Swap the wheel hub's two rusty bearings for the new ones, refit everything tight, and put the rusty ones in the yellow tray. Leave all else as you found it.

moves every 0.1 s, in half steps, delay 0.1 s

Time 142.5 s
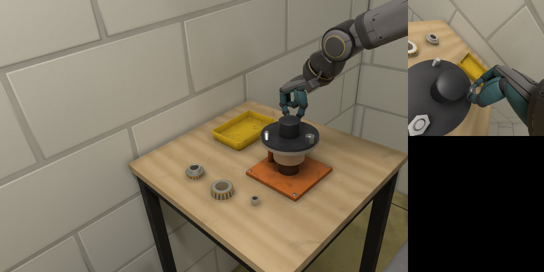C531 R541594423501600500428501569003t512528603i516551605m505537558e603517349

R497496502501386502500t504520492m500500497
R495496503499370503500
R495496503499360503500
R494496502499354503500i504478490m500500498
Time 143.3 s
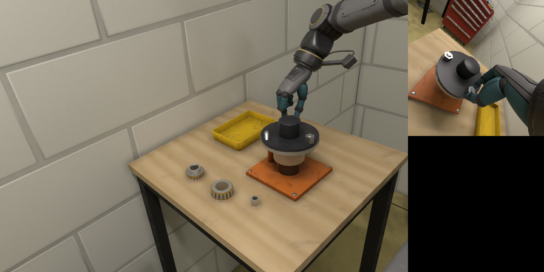C531 R540594423500600500421500439004t515527604i513550605m505537554e591527374

Rt499501500i500499500m500500501
R500498500500518500500t499499500i500501500
R501498502499564498500t499498500i500501500m500500501
R503498501499608498500t500498499i500501499
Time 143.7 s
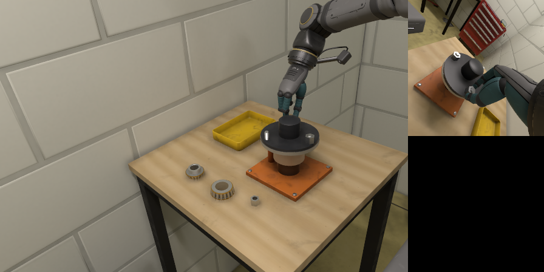C531 R539594424500600500417500444008t515524604i513552605m505537554e591526373

R503498501499634498500t500498500i500502500
R504498499500642500500t500497500i500503500
R506500501500640500500i500503500
R504500499502630499500i500501500
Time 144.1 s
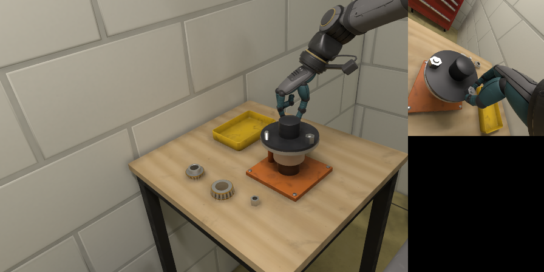C531 R540594423501600499400501509011t515522604i513554605m505537554e599519357

R504500499503616501500i500501500m500500502
R501498502503600501500t499500500i500501500m500500505
R500498500501590502500i500502500m500499506
R498498501501586502500
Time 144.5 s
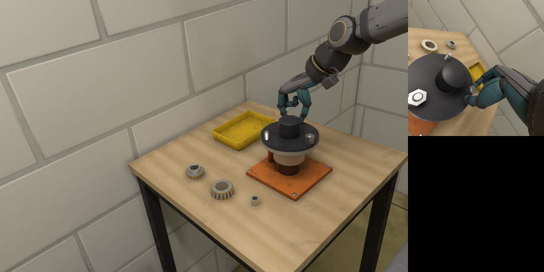C531 R541594423501600500427501568013t514521604i513556605m506537557e603517348

R498498501501588502500t499500500
R499498503501590502500m500500503
R501496504503572501500t499506500i500494500
R501496504503544501500
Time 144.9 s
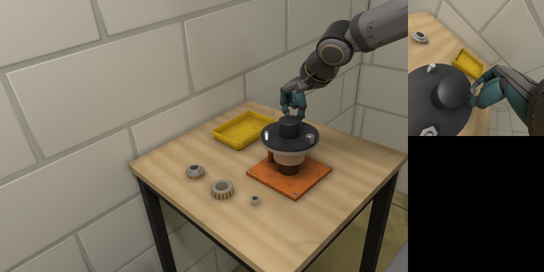C531 R541594423500600499468501595013t513521604i513557605m506536561e602517348

Rt500507499i501494499m500501500
Rt500499500i500501500
R501500502500480500500t501507498i501492498m500500499
R501500502498450501500t501516495i502484495m500500497
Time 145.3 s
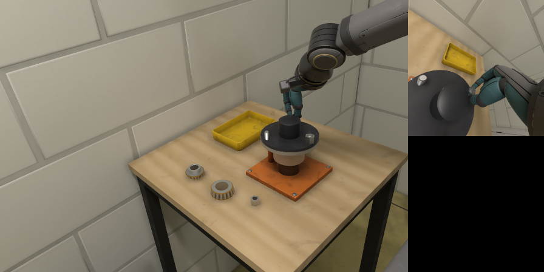C531 R540594423500600500479500598008t513525604i513553605m506537562e602517348

R501500502498426501500t502523491i504477490
R501500504500416500500m500500497
R501500504502414499500i504477490m500500497
R501498504500412500500
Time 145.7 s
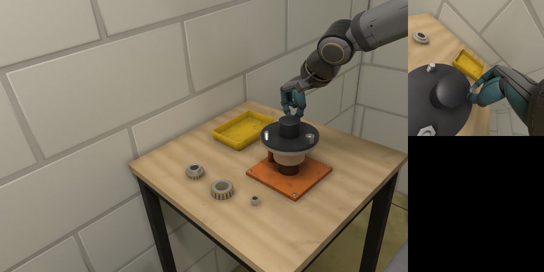C531 R541594423500600499444501583004t514528604i513552605m506537559e604517348

R499498506501406502500m500500497
R498498504499392503500
R495498503501376502500
R495498503499362503500m500500498
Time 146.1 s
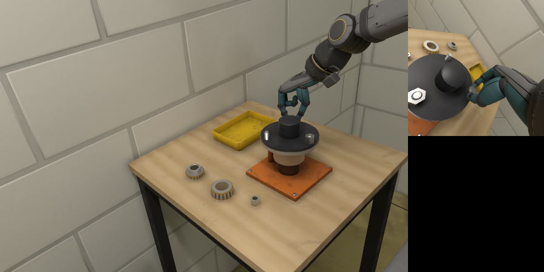C531 R540594423501600500405501533004t513528604i515551605m506537556e600518354

R495498503499356503500
R497498502499354503500
R498498501499364503500t503522491i502480491m500501498
R498498501498404501500
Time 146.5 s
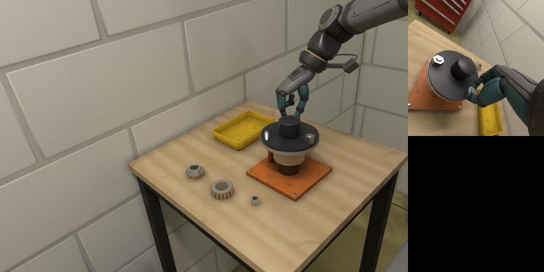C531 R540594423500600501407500462004t513526604i515550605m506537554e592524370

Rt502516494i502485494m500500499
Rt499505499i502496499m500499501
R501500502499508498500t498499500i502500500
R501500502499550498500t498499500i501501500
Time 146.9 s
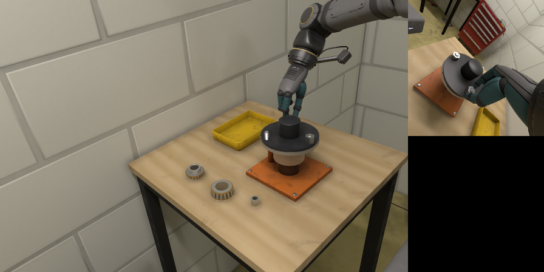C531 R539594424499600500424500436006t515526604i515551605m506537553e590527374

R503500501500596500500t498498500i501501500
R503500501500628500500t499498500i501502500
R504498499500640500500t499497500i500503500
R506498501500640500500
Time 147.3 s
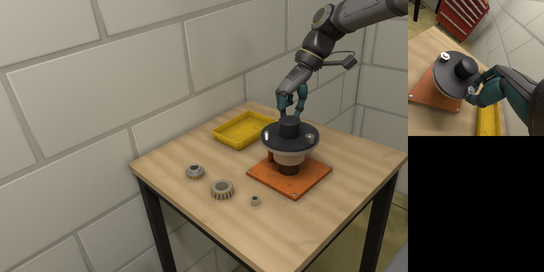C531 R540594424500600500402500482009t513523604i516553605m506537554e596521362

R507500500499634498500i500501500
R504500499500620500500i500501500m500500502
R503498501502606499500i499501500m500500505
R498498501503594501500i499501500
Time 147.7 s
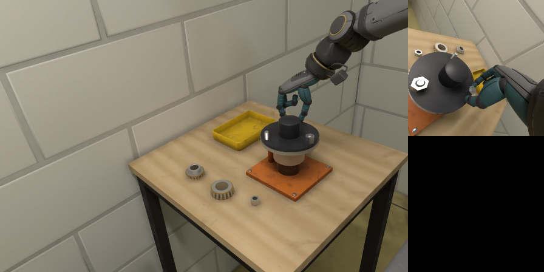C531 R541594423501600499420502560012t513521604i515556605m506537556e603517350

R498498501501588502500i499501500
R498498501501588502500
R500498500501592502500i499501500m500500502
R501496504503578501500t500505500i498496500m499500504
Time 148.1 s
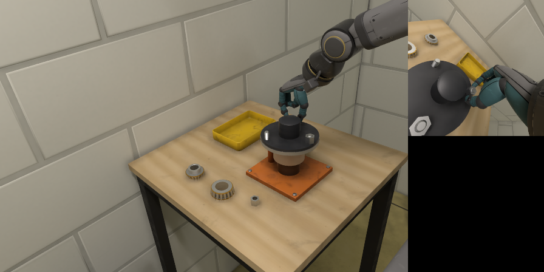C531 R541594423500600499459501591013t513521604i514557605m506537559e603517347

R501496504503550501500i499491500
Ri499496500
R501500502500508500500t500504500i500497500m500500501
R501500502t500505499i501495498
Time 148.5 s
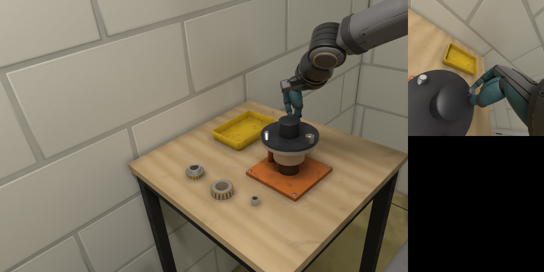C531 R541594423500600500480500598007t513525605i513553606m505537562e602517348

Rt501513496i502486495m500500498
Rt502521491i504478490m500500497
Rt502522491i504477490
Rt502523491m500500497
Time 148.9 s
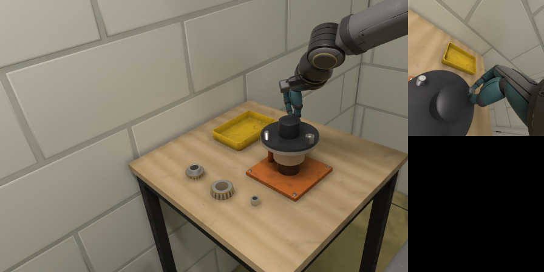C531 R541594423500600500481500598004t513527604i513551605m505537560e601517348

Rt502522491
R500498500500494500500t502521492m500500497
R500500500500470500500t502519493i503481492
R500500500500440500500t502518493i503482492m500500497
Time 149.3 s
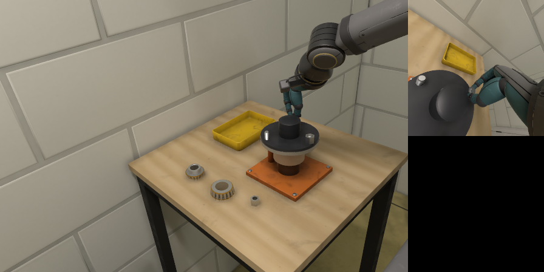C531 R541594423500600500477500597004t513527604i514551605m505537557e602517348

R498500501500420500500t501517494i503482493
R499500503500412500500t501516494i502483493m500500498
R497500502500412500500t503515495m500500498
R499498503501412502500t505514495m500500498
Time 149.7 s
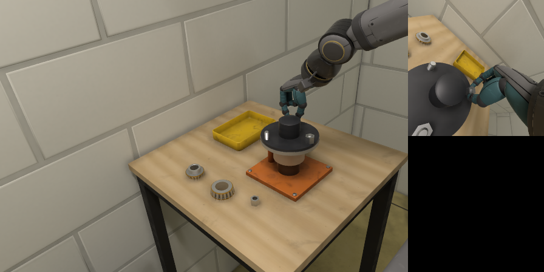C531 R540594423501600499435501576004t511527604i514551605m505537555e604517348

R499498503499402503500i502484494m500501498
R498498504499384503500
R495498503499368503500i502484494
R494498502499358503500t502514495
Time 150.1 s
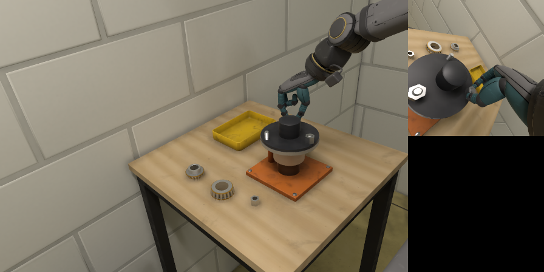C531 R540594424501600500403501525005t514527604i515551605m505538553e599519356

R496498501499356503500
R496498501499356503500
R497498499499380503500
R498498501498424501500
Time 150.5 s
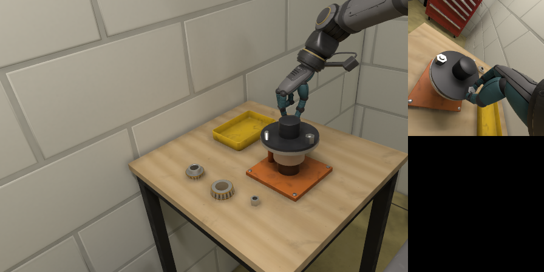C531 R540594423500600500415500447005t515526604i513550605m505538553e591525371

R500498500t499508498i501493498
Rt499500500i500499500
R500498500502524499500t499499500i500501500
R501500502502570499500t500498500i500501500
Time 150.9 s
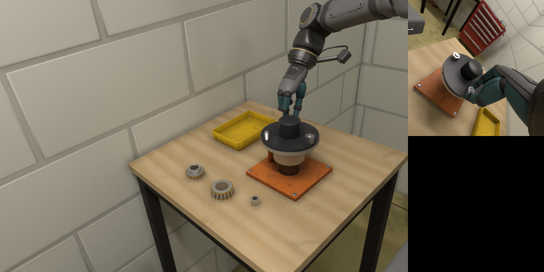C531 R540594423500600499424499436007t515525604i513551605m505538553e589527374

R503500501502612499500t500498500i500502500
R506500501500636500500t500498500i500503500
R506498501500642500500t500497500i500503500
R506500501500638500500t500498500
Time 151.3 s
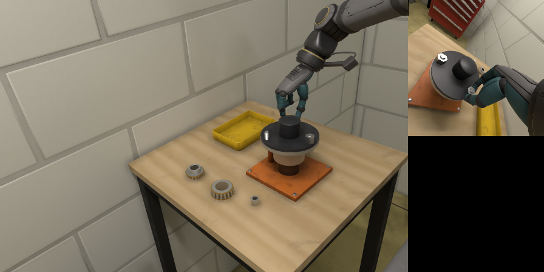C531 R540594423501600500400501501011t515522604i513554605m505538553e597520360

R504500499500630500500i500502500m500500501
R503500501500616500500t499500500i500502500m500498503
R500498500501602502500t498500500i500502500m500498506
R498496501501592502500m500499506
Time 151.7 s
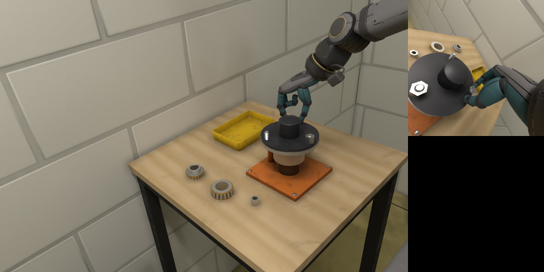C531 R541594423501600499424502565013t514521604i513556605m505536556e603517349

R498496501501588502500m500500505
R501498502501590502500t499500500m500501504
R501498502503588501500t499503500i499497500m500501503
R501498504503566501500t500505500i500495500
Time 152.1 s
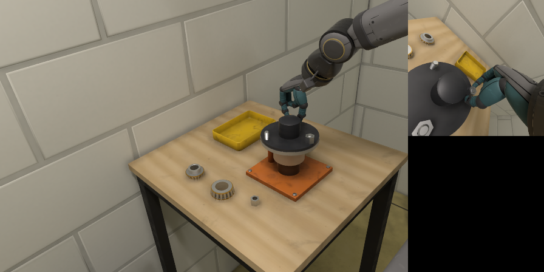C531 R541594422500600499465501594013t513521604i513557605m505536561e603517347

Rt500505500i500495500
R501498504t500504500i501494500m500500501
R501498502500498500500t499500500
R501500502500470500500t500506498i501494498m500500499
